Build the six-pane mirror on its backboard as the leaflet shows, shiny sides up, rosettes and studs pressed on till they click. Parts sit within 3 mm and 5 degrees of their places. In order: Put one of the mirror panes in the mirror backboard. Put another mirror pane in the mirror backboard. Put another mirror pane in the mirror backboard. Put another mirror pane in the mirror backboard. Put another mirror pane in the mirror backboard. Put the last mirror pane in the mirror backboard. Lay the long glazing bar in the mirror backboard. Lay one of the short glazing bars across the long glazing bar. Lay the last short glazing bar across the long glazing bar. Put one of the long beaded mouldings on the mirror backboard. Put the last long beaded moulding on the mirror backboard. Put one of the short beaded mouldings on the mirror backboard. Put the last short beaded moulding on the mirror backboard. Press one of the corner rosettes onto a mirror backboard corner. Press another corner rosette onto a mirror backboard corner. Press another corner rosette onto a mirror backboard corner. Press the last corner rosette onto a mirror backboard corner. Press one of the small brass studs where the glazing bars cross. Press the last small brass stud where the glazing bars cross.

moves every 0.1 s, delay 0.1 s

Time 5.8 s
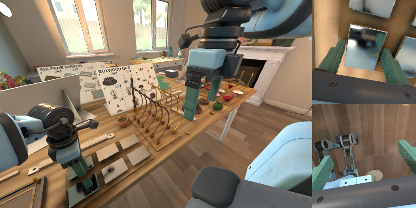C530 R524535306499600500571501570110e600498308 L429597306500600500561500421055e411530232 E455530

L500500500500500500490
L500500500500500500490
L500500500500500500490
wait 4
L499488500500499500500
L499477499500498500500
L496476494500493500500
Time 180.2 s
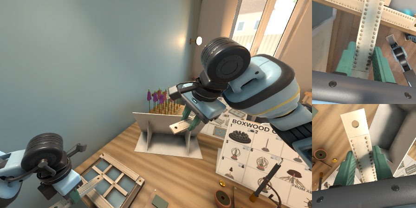C526 R523555324488595530454468583029e594546305 L427610297500600500590500457029e372569245 E486526

hold
hold
hold
hold
E492500
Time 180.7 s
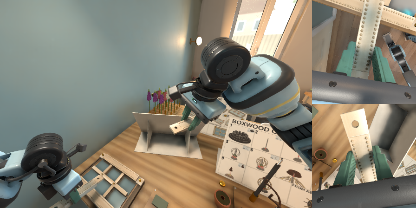C526 R523555324488595530454468583029e594546305 L427610297500600500590500457029e372569245 E486526

E475501
E459501
E459501
hold
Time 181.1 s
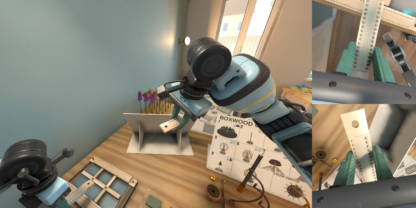C526 R510555326484595528444468576029e582546317 L418610287500600500595500469029e370569228 E478526

hold
hold
hold
hold
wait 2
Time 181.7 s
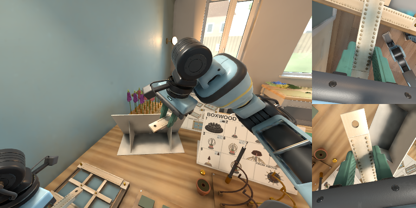C526 R505555327483595527441468574029e578546321 L415610284500600500596500473029e370569223 E476526

R492510496499498499500e499496500
R483520491498496497500e496490500
R475528488498494496500e490488501
R470534486497492496500e485488502
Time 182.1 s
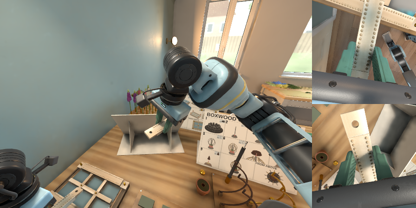C526 R500561325485596525437471572029e577545321 L415611284499600500596501473029e370570223 E476526

R468538485496491496500e479494503
R468536484497491496500e472503504
R468536484497492496500
R468539484496492496500
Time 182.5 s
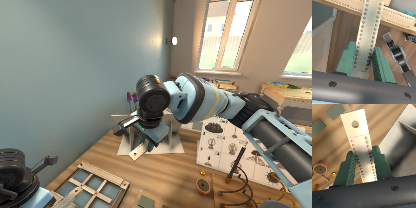C526 R486577318489598519426479564029e567542323 L415610284500600500596500473029e370569223 E476526

R467537484496491497500
R468537485496491497500
R468537485497491497500
R467537484497492497500
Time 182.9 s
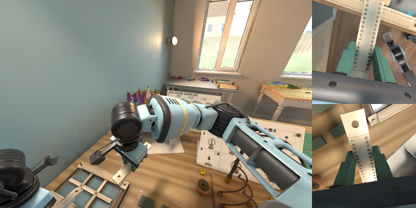C526 R470597310493599511416488553029e548552323 L415611284500600500596500473029e370569223 E476526

R468536484496492497500e466515493
R468536484496491497500
R468537484496491497500
R469536485496492498500
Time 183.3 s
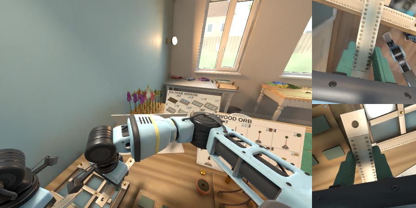C526 R457611304497600505410495543029e536558320 L415610284500600500596500473029e370569223 E476526

R475532488497494498500
R482528492498495499500e481520488
R490524496
R497520498
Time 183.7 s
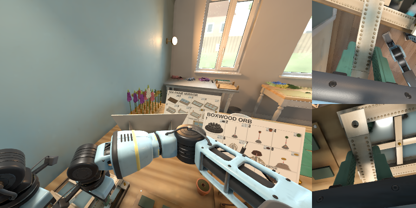C526 R448625299500600500406500535029e524566314 L415610284500600500596500473029e371569223 E476526

R500510500500500500500
hold
hold
R507502498
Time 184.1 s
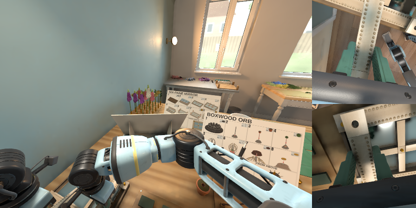C526 R447629299500600500406500535029e523570313 L415610284500600500596500473029e370569223 E476526

R513505496
R514505496
R511504497
R506506498
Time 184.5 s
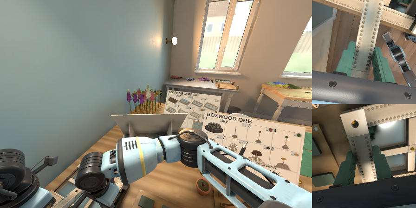C526 R452631298500600500406499535029e528571314 L415610284500600500596500473029e370569223 E476526

R502507500
R500507500
R500507500
R500506500
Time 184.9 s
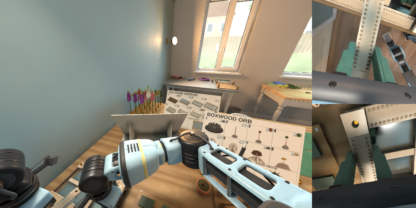C526 R453634297500600500406500535029e528573314 L415610284500600500596500473029e370569223 E476526

R500505500
R500505500
R500506500
R500507500
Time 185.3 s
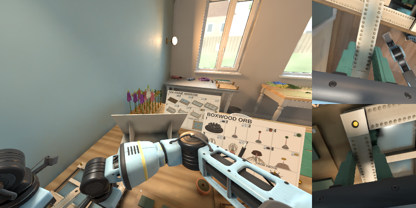C526 R453636298500600500406500535029e528574314 L415610284500600500596500473029e370569223 E476526

R500507500
hold
hold
hold
R500502500500500500510 L494504510503501499500
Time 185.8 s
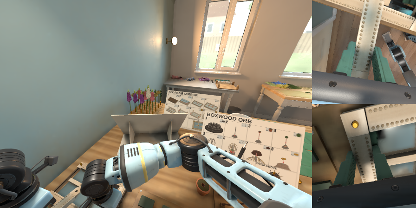C526 R453638298500600500406500535029e528575313 L415610284500600500596500473029e370569223 E476526

R500500500500500500509 L487507521507502497500
R500489501 L482510530510502496500
R501477502500500501500 L479512536513502496500
R503473509501498505500 L477513539514503496500
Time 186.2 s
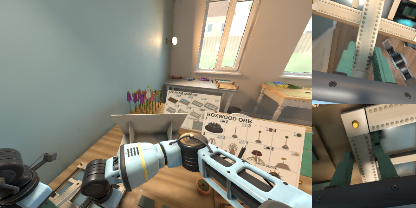C526 R453635298500600500406500535038e529573314 L409614294504599511596499471029e370572221 E476526

R504472516503495508500 L477513540514503496500
R506470523504493512500e529483514 L477512541514503496500
R509469528506491514500 L477513539514503496500
R513465529507491513500 L482514531511502497500
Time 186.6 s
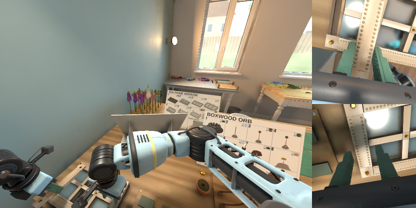C526 R455623304488599504405487529038e537568318 L400619309511595528594499467029e371575221 E476526

R516460528508492511500 L488516521508501498500
R521458524508494507500 L494516511505501499500
R525457518508496502500 L498516503
R528455513507498497500 L500509500
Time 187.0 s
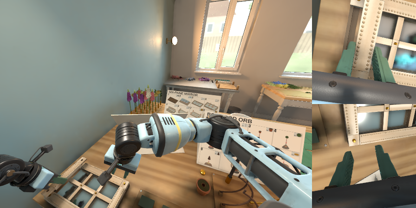C526 R464604317471595514406469513038e557558323 L394626319515591539593500464029e373579221 E476526

R530455509507499494500
R532455507507500493500e515467499 L500500500
R534459507505501492500e517469498
R540471508502503491500e522477497
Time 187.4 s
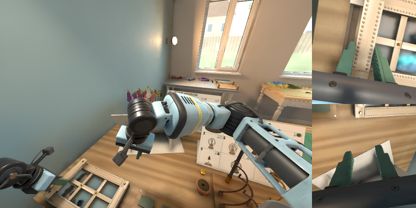C526 R475586321476594523404474509038e563548323 L394628320515591540593500464029e373580222 E476526

R545487507497506491500
R544510505492509492500
R539533503488511493500
R532542502486511494500
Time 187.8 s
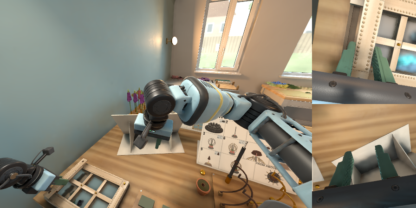C526 R494581323490597521403486518038e574543322 L394628320515591540593500464029e373580222 E476526

R527542501487510495500
R520533500490508496500
R514521501494505498500
R507511500497503499500
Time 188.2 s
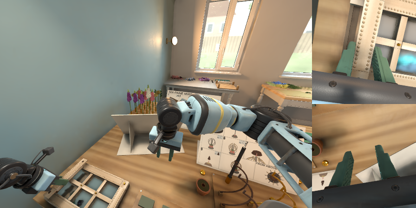C526 R507599324499600502406498534038e584554319 L394628320515591540593500464029e373580221 E476526

hold
R500500500
hold
hold
hold
